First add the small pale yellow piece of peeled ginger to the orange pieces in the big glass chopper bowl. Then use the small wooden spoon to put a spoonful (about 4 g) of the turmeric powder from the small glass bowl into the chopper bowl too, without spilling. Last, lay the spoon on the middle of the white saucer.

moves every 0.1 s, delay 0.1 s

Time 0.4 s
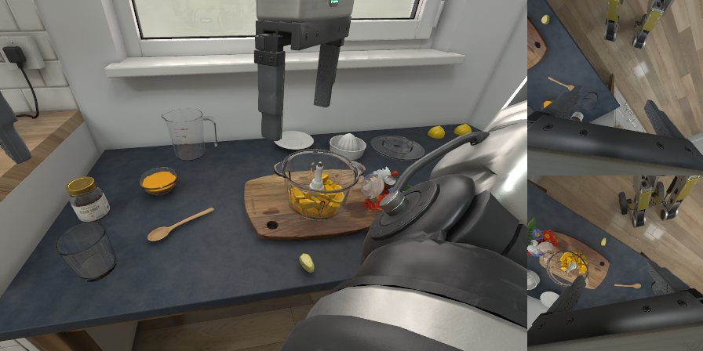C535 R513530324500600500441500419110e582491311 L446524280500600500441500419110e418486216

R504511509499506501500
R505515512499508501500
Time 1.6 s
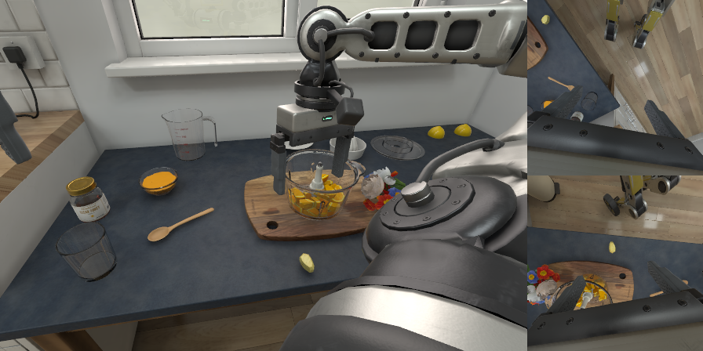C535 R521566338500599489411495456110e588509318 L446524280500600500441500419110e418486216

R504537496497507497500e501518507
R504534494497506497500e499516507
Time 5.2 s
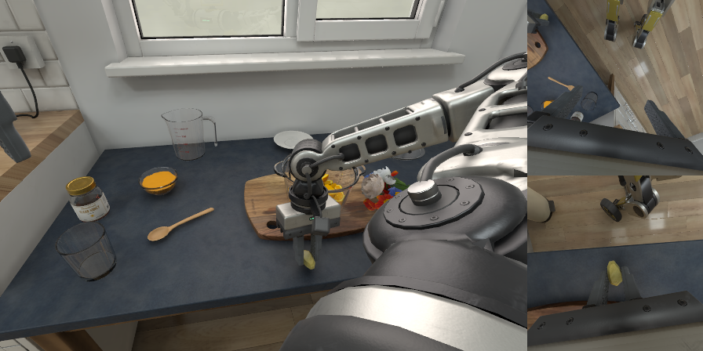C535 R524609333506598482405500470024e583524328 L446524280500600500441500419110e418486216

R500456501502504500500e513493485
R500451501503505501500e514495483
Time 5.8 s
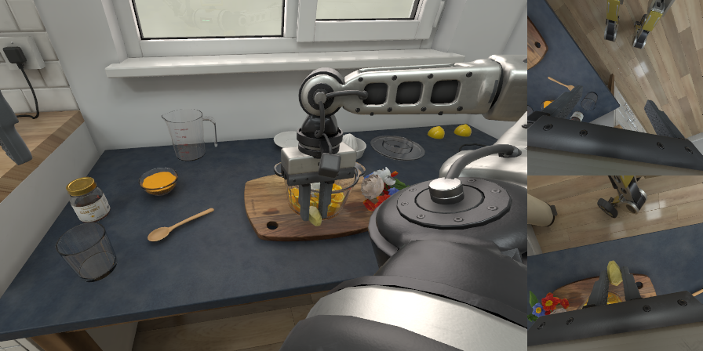C535 R525579337503599489402501482024e591520320 L446524280500600500441500419110e418486216

R514481545505511501500
R516493549506511500500
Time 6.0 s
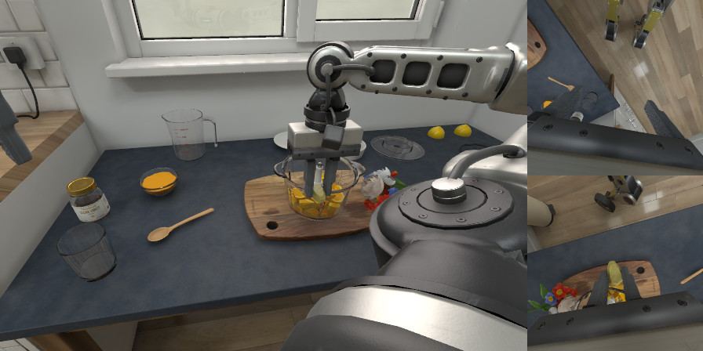C535 R527573345501600492401500489024e591519318 L446524280500600500441500419110e418486216

R515500545506509500500
R513503538505507500500
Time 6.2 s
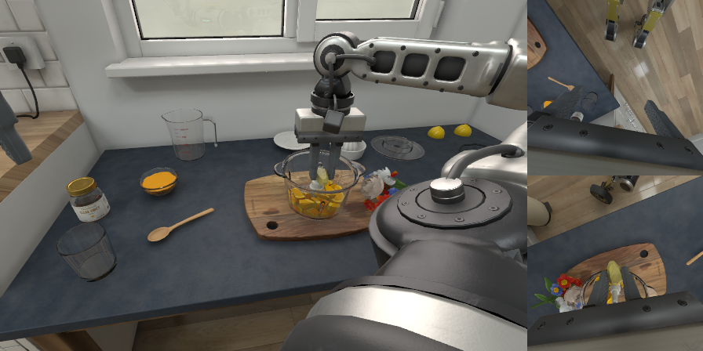C535 R531572356501600496400500497024e591519318 L446524280500600500441500419110e418486216

R509503527503505500500
R505502517502503500500
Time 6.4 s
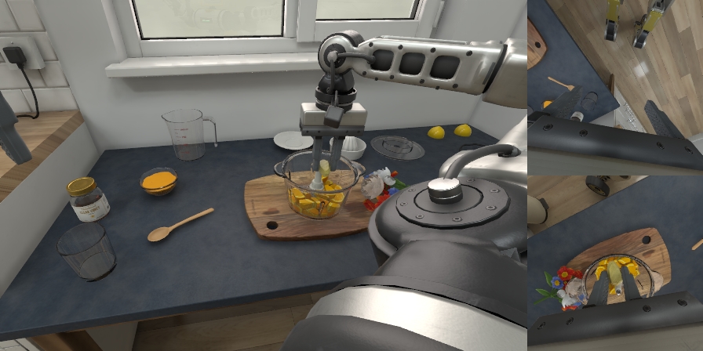C535 R533573363500600499400500502024e590519319 L446524280500600500441500419110e418486216

R502501508
hold
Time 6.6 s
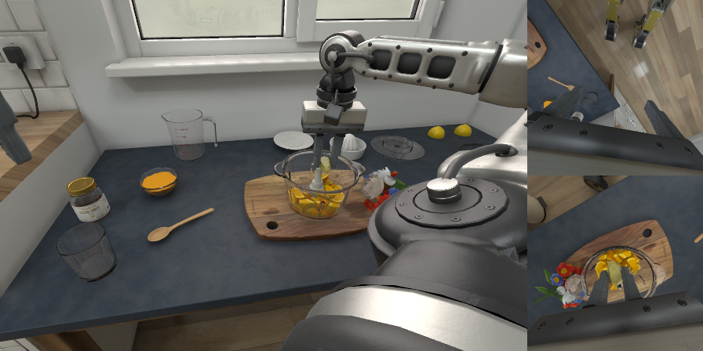C535 R534573366500600500400500504024e590519320 L446524280500600500441500419110e418486216

hold
hold
R500505500
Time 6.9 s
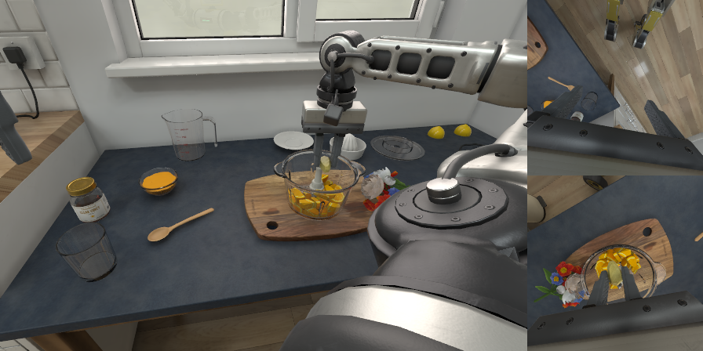C535 R534573366500600500400500504024e590519320 L446524280500600500441500419110e418486216

R500512500
R501521500e502504499
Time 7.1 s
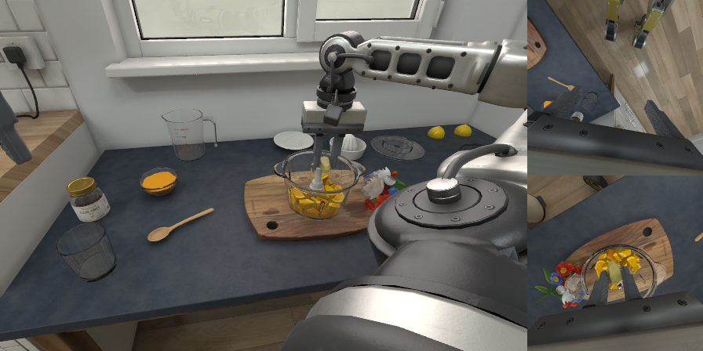C535 R534574366500600500400500504024e590519320 L446524280500600500441500419110e418486216

R501529500
R500532500
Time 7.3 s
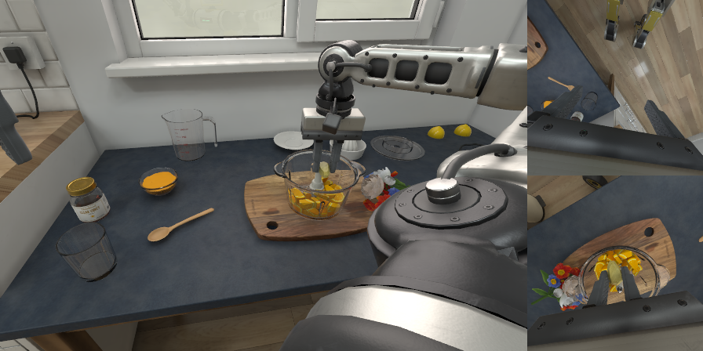C535 R535578366500600500400500504024e590520320 L446524280500600500441500419110e418486216

R500531500
R500523500
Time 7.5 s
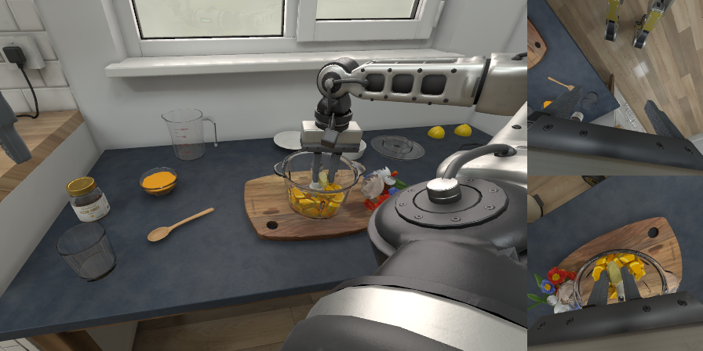C535 R535585366500600500400500504024e590520321 L446524280500600500441500419110e418486216

R500515500500500501512
R500507500
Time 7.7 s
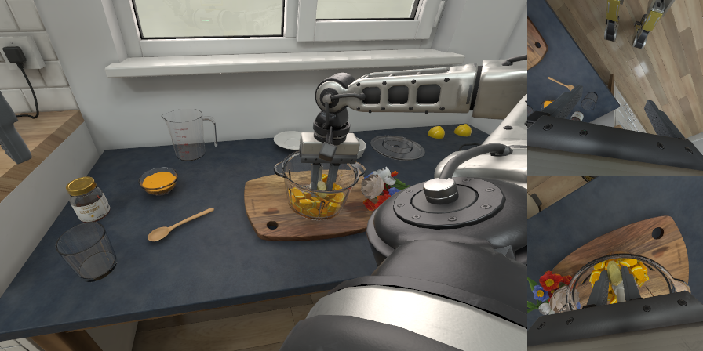C535 R535591366500600500400500504024e589521322 L446524280500600500441500419110e418486216

R500502500
hold
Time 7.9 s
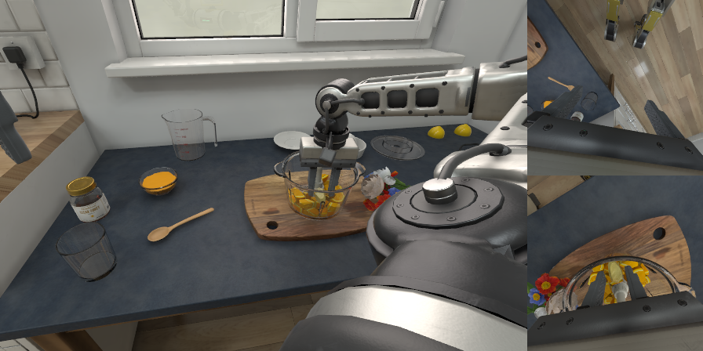C535 R535593366499600500400500504036e589521322 L446524280500600500441500419110e418486216

hold
hold
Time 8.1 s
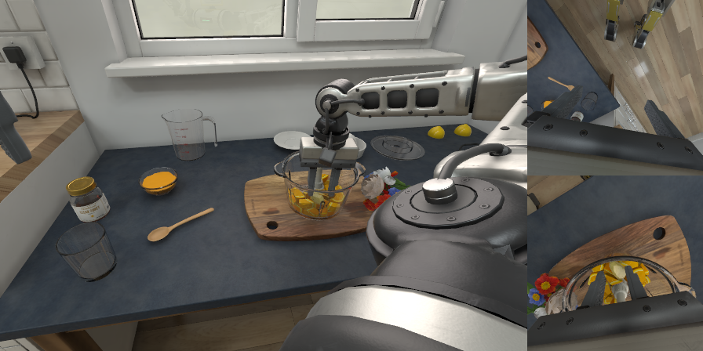C535 R535593366499600500400500504036e589521322 L446524280500600500441500419110e418486216

R500495500
R500488500
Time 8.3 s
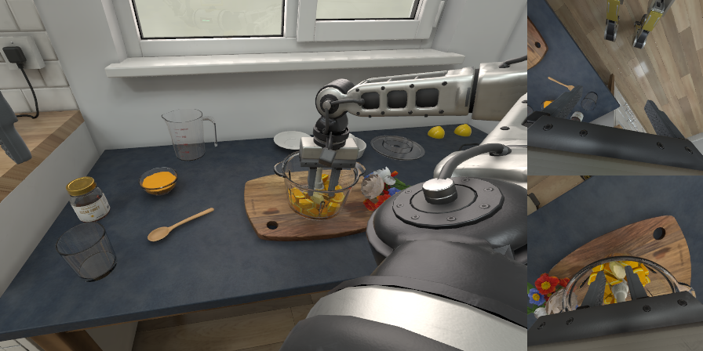C535 R535592366500600500400500504036e589521322 L446524280500600500441500419110e418486216

R500477500
R498468500
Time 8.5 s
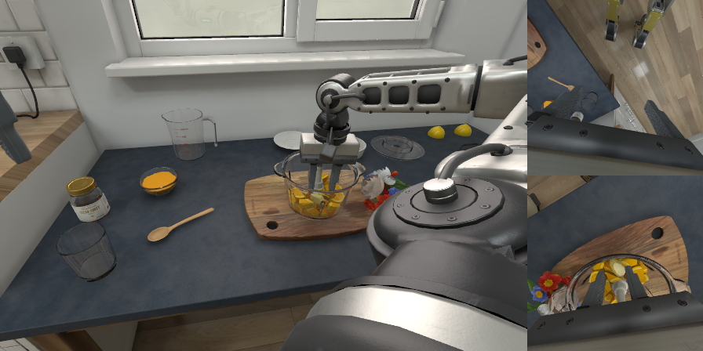C535 R535589366500600500400500504036e589520321 L446524280500600500441500419110e418486216

R491464500498503501500
R482466500495507502500
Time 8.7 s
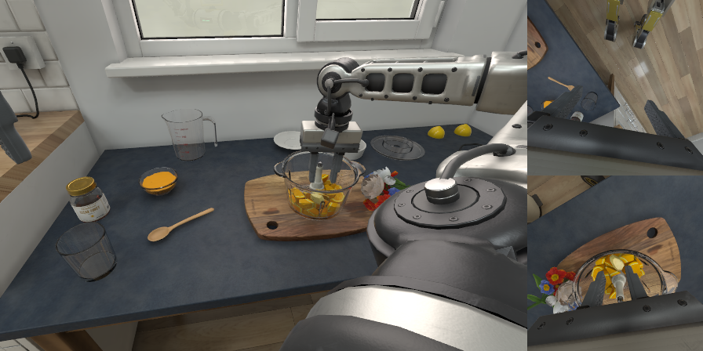C535 R534581366499600499400499504036e590520321 L446524280500600500441500419110e418486216

R473479501491510504500
R466491501489512505500
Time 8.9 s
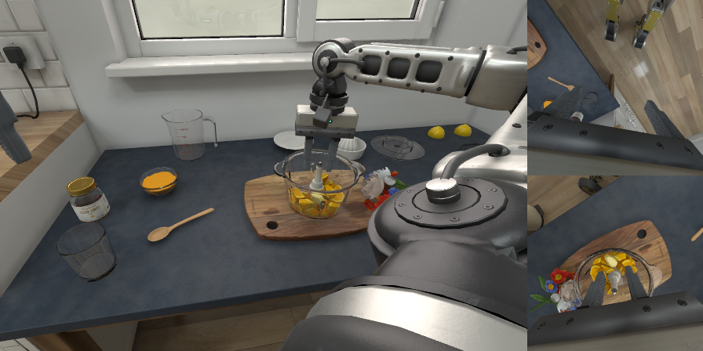C535 R529574366497600495401498510036e588521323 L446524280500600500441500419110e418486216

R463497501489513505500
R463498501489514505500
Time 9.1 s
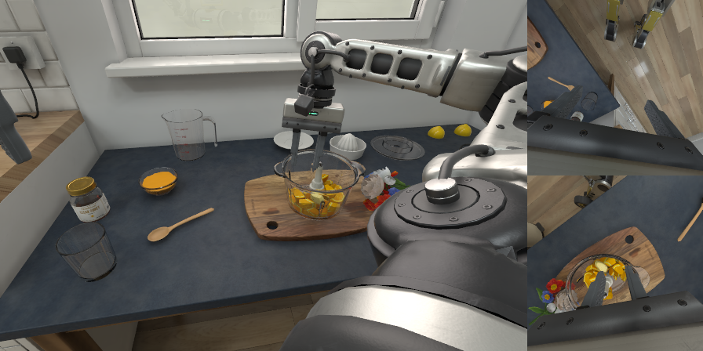C535 R521573366492599487402495520036e584524328 L446524280500600500441500419110e418486216

R463498501489514505500
R462498502489513506500
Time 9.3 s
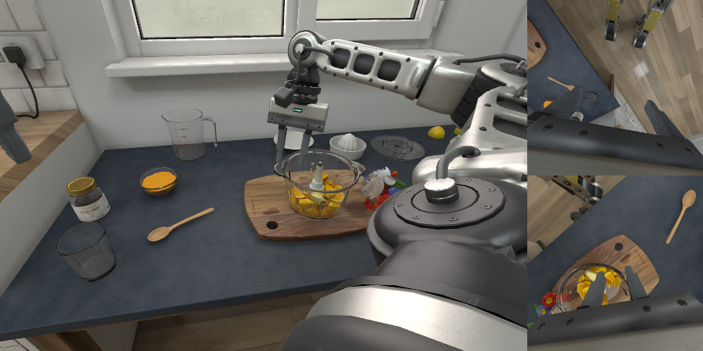C535 R514573367487597480405494531036e579528333 L446524280500600500441500419110e418486216

R462499502489513506500
R461502502489513506500
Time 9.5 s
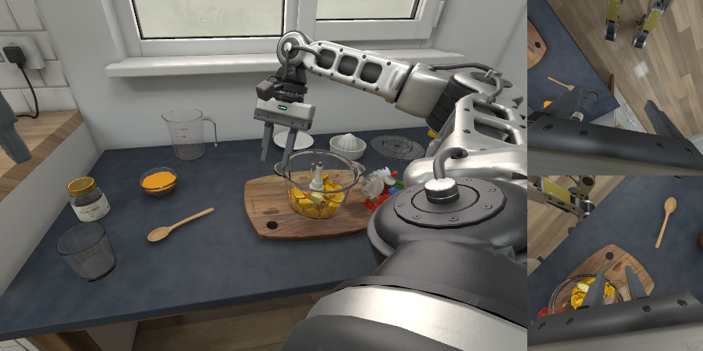C535 R505572367480594473409493540036e574531337 L446524280500600500441500419110e418486216

R460506502490513505500
R458510503490514505500
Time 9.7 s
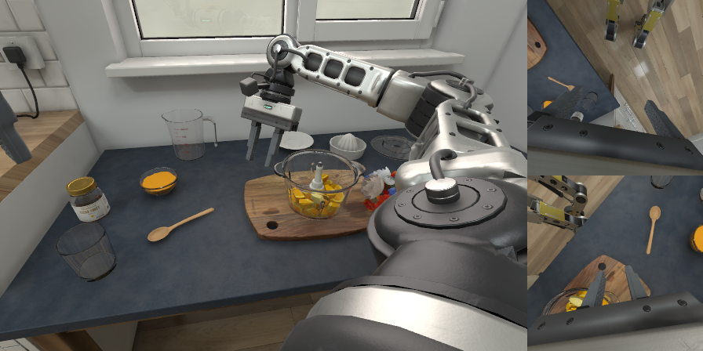C535 R497573368474591468414493550036e568535341 L446524280500600500441500419110e418486216

R457517503490514505500
R457524503490513505500
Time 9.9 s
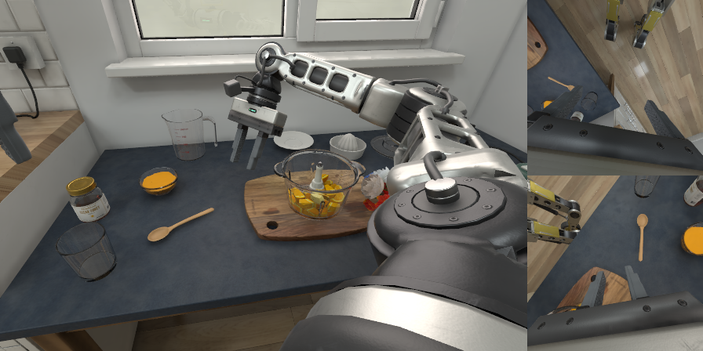C535 R487576368467587464420494559036e563538343 L446524280500600500441500419110e418486216

R458529503491511505500e474515508
R460531503492510505500e475515506
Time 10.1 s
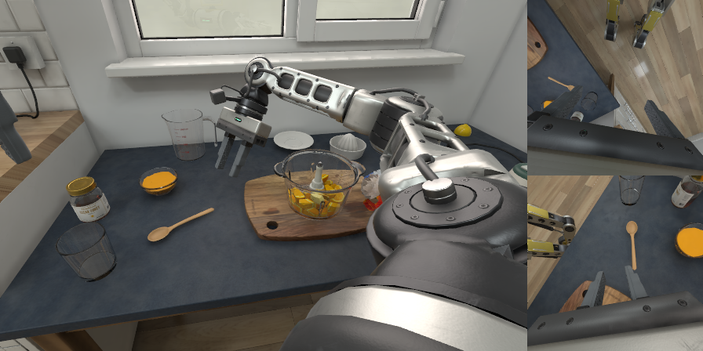C535 R478581369461583461426496567036e557542345 L446524280500600500441500419110e418486216

R465529504493509504500e478515503
R472525503494507503500
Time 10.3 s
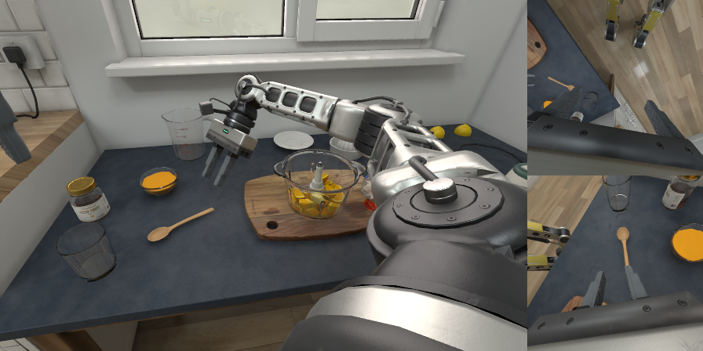C535 R470588369455579459431498572036e552545346 L446524280500600500441500419110e418486216

R481518502497505502500
R488511501498503502500
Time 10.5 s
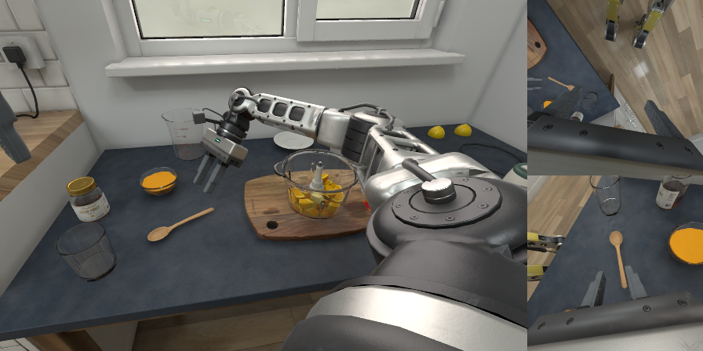C535 R464593370452577457434500575036e547548347 L446524280500600500441500419110e418486216

R495504501499502501500
R498501500
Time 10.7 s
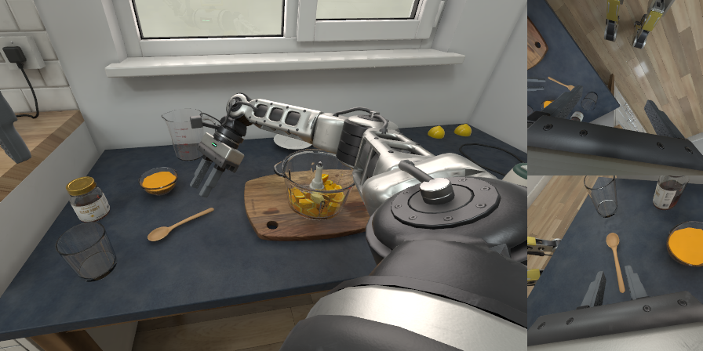C535 R462595370450575457436501576036e545550347 L446524280500600500441500419110e418486216

hold
hold
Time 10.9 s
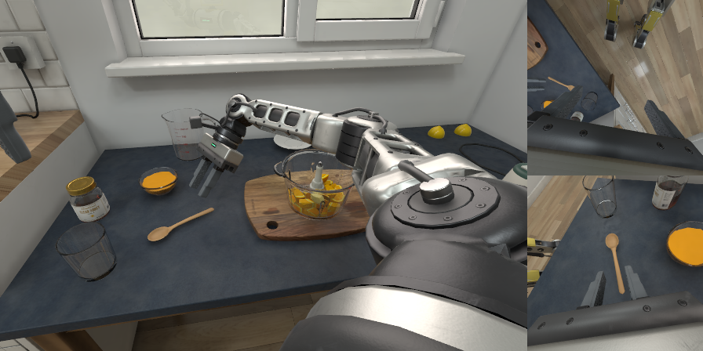C535 R462595370450576458436501577036e545550347 L446524280500600500441500419110e418486216

R501505500500500500497
R501511500500500501494
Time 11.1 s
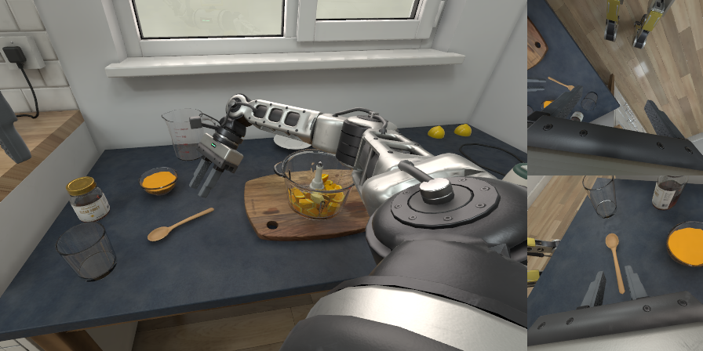C535 R462595370450576458436500577033e545550347 L446524280500600500441500419110e418486216

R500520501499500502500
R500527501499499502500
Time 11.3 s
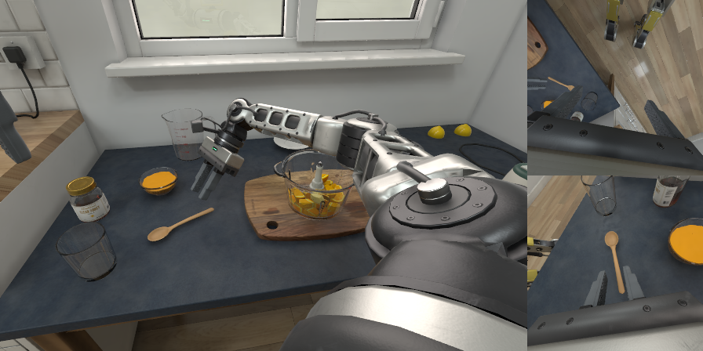C535 R462598370449575458436500577030e545551347 L446524280500600500441500419110e418486216

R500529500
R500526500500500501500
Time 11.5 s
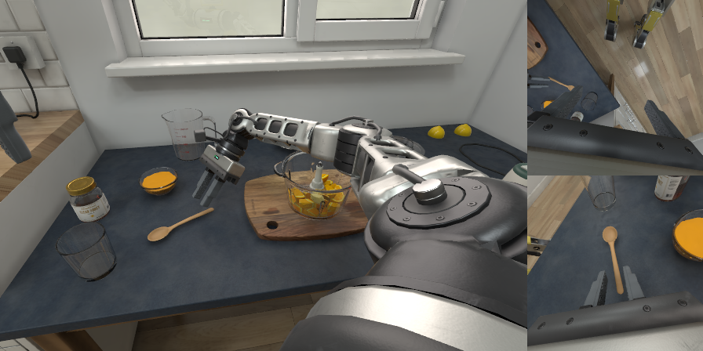C535 R462604370449574457435500576030e544553346 L446524280500600500441500419110e418486216

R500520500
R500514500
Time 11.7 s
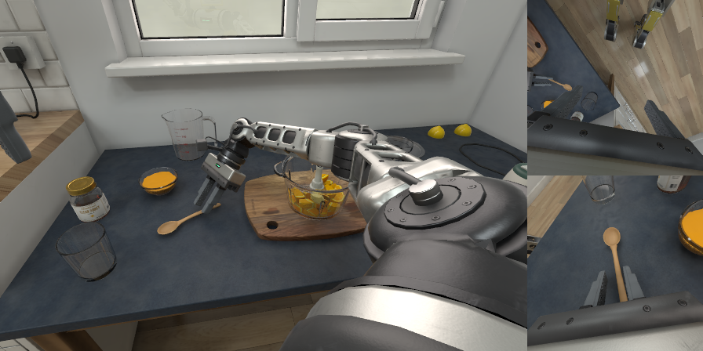C535 R462610371448574457435499576030e543555346 L446524280500600500441500419110e418486216

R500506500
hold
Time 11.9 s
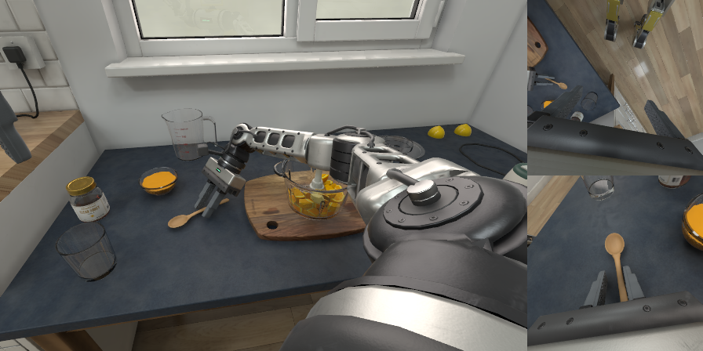C535 R462612370448574457435499576030e542557346 L446524280500600500441500419110e418486216

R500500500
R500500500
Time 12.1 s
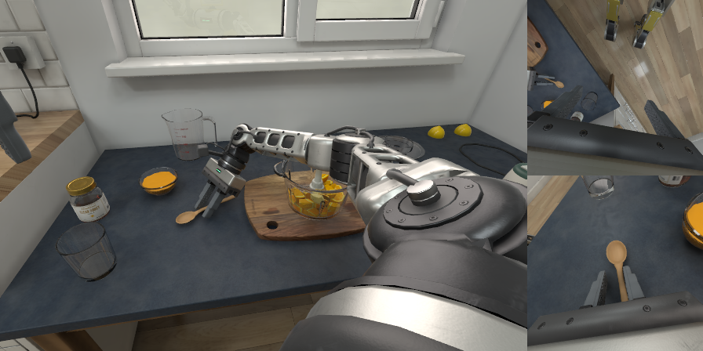C535 R462612370448574457435499576030e542557345 L446524280500600500441500419110e418486216

R500499500500500500503
R500495500
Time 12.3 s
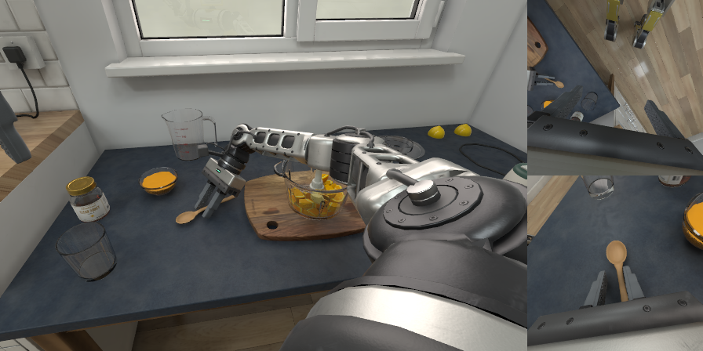C535 R462612370448574457435499576031e542557345 L446524280500600500441500419110e418486216

R501489501
R504481505
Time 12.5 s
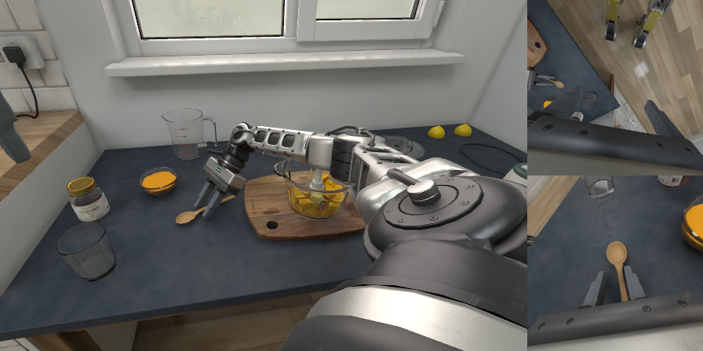C535 R462611370448574457436499576033e542557346 L446524280500600500441500419110e418486216

R509477511499500500497
R518486521499501500500
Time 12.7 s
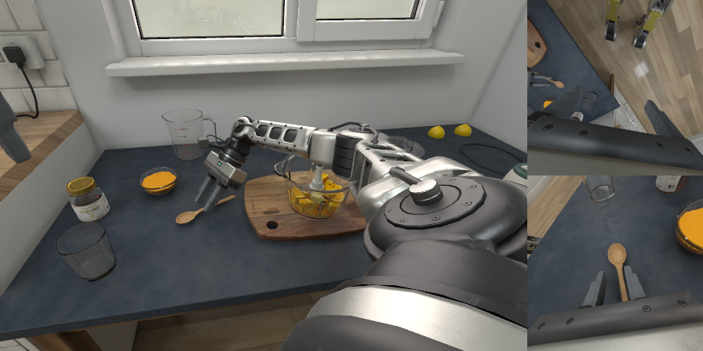C535 R463606372448574457436499576033e543555346 L446524280500600500441500419110e418486216

R525499528499502500497
R520512522
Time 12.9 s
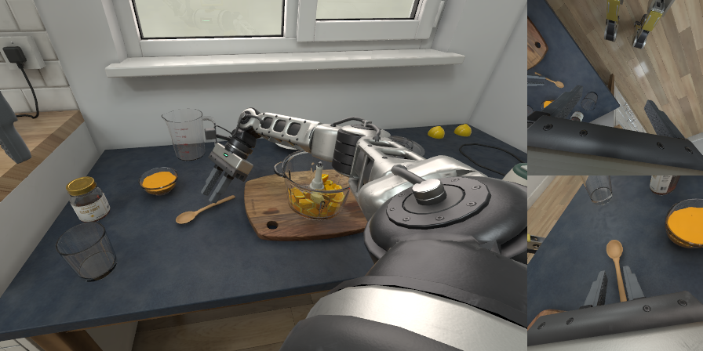C535 R468604377447573457436500577028e543554346 L446524280500600500441500419110e418486216

R511520512
R504520504
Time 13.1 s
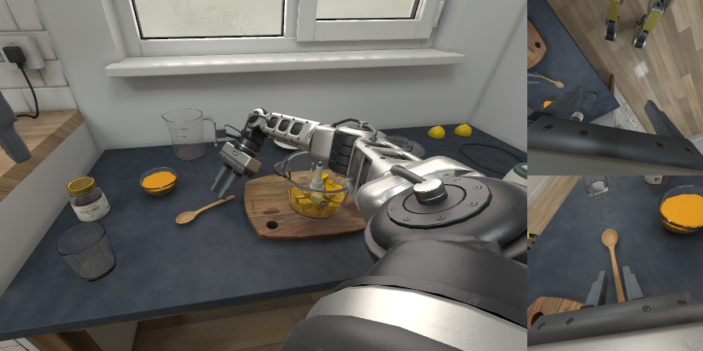C535 R472607381447573457437500578028e541554346 L446524280500600500441500419110e418486216

R501515501
R500507500
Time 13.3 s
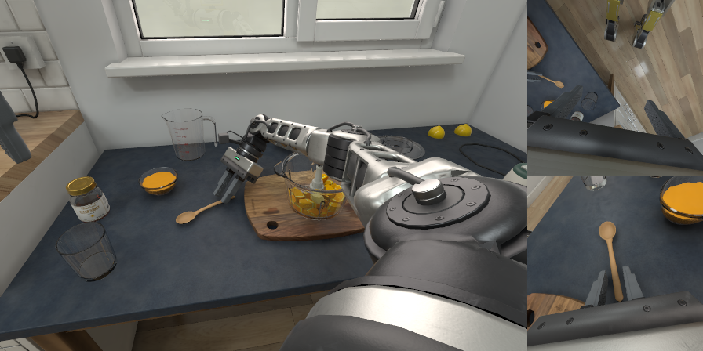C535 R472611382447573457437500578028e539556346 L446524280500600500441500419110e418486216

R500502500
hold
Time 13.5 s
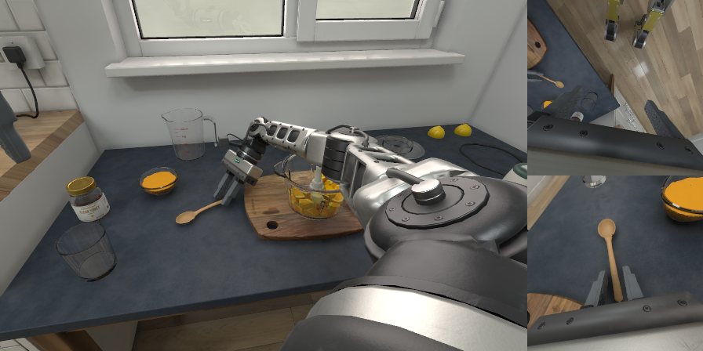C535 R472612382447573457437500578028e539557346 L446524280500600500441500419110e418486216

hold
R500495501500500500503
R501489501
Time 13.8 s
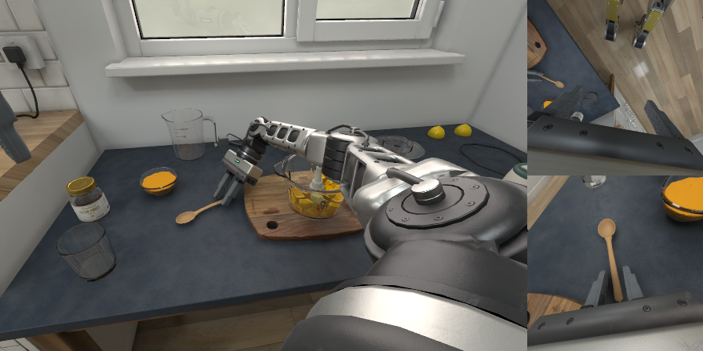C535 R472612382447573457437500578029e539556346 L446524280500600500441500419110e418486216

R503481502
R506479504500500500497
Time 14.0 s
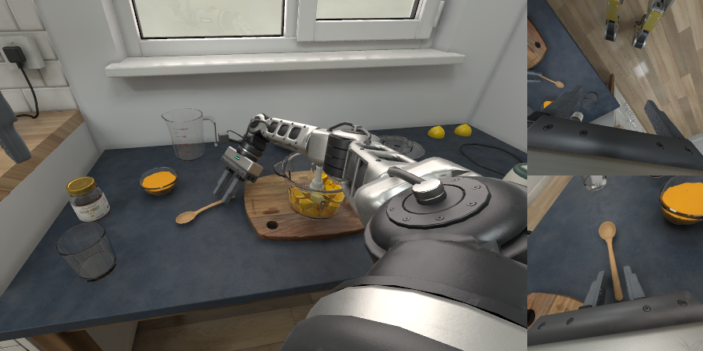C535 R473609382447573457437500578031e539556346 L446524280500600500441500419110e418486216

R506496504
R504515503
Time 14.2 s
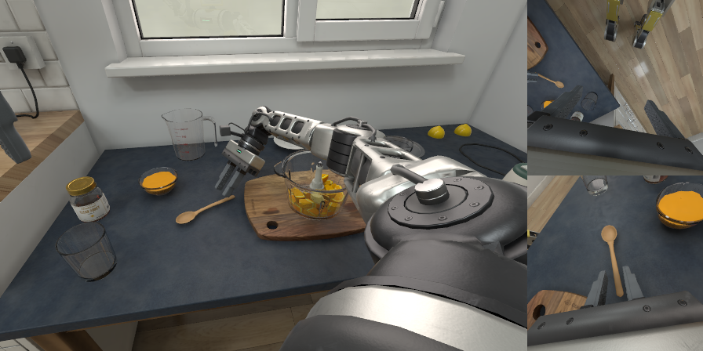C535 R474605383447573457437500578028e541554347 L446524280500600500441500419110e418486216

R501520501500500500500
R500514501
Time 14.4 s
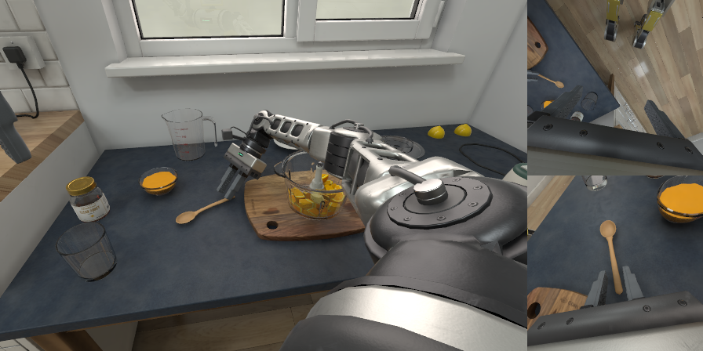C535 R475610384447573457437500578028e540555346 L446524280500600500441500419110e418486216

R500507500
hold
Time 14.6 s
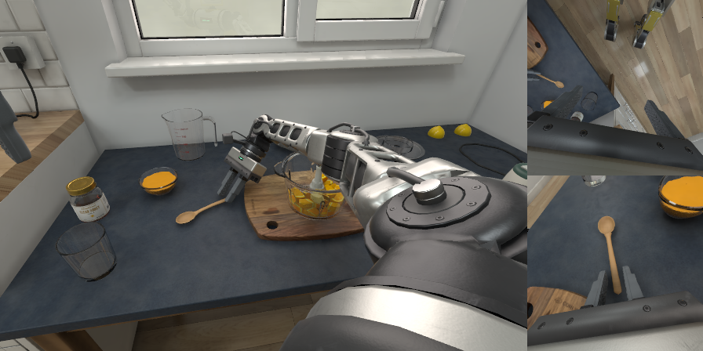C535 R475612384447573457437500578028e539556346 L446524280500600500441500419110e418486216

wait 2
R500500500500500500472
hold
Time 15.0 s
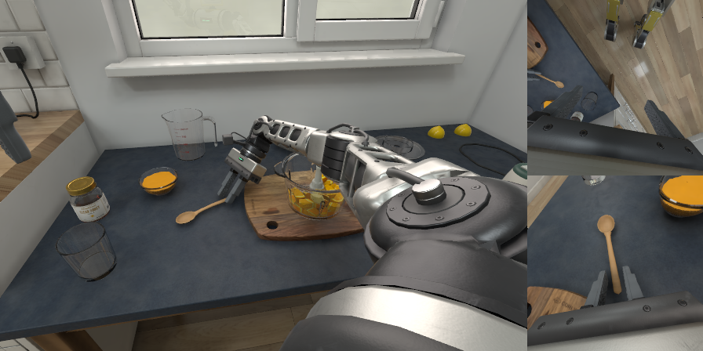C535 R475612384447573457437500578028e538556346 L446524280500600500441500419110e418486216

hold
hold
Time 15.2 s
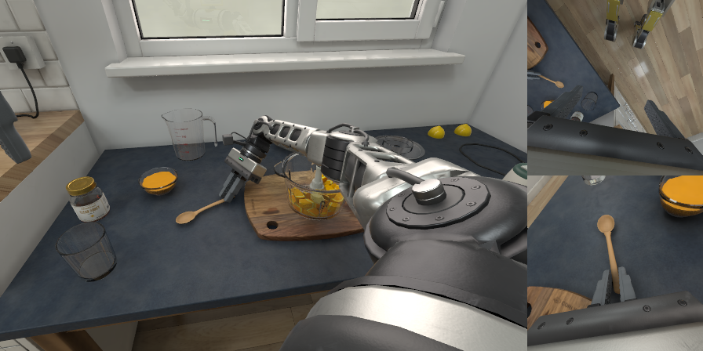C535 R475612384447573457437500578012e538556346 L446524280500600500441500419110e418486216

hold
hold
R498495498500501500500
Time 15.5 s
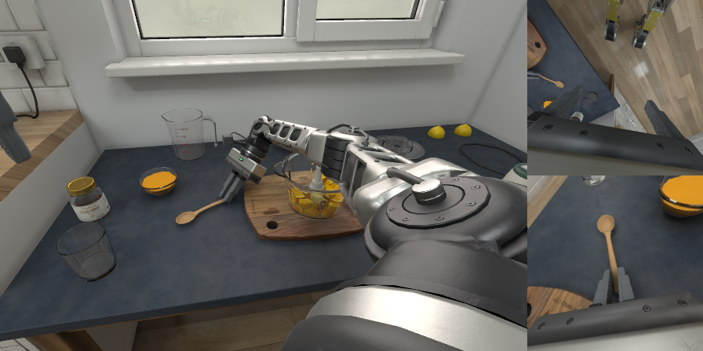C535 R475612384447573457437500578012e538556346 L446524280500600500441500419110e418486216

R497488497
R496477497501505498500
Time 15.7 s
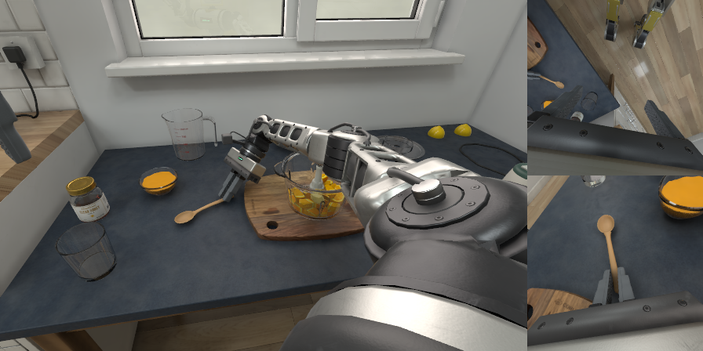C535 R474611383447573457438500578012e539556346 L446524280500600500441500419110e418486216

R495468497501509495500
R497468498501513493500
